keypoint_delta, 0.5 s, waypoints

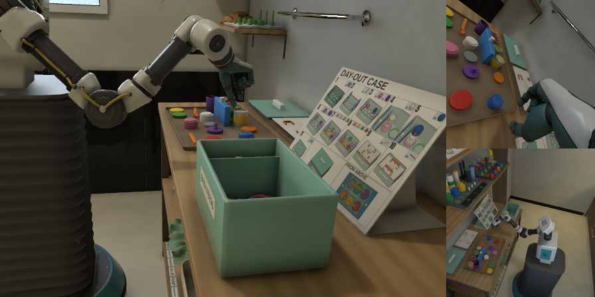R 51 245 1103, 25 97 7, 42 -17 89, 19, tips 15 23 124, 15 70 125, 7 44 74, -10 40 66, -21 39 60. Base. Camera 1186, 2 34 94, 100 -4 0

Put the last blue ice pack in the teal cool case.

R487534641546487507511489524t500500500i500501500m500500500r500500500l500500500 B500500501
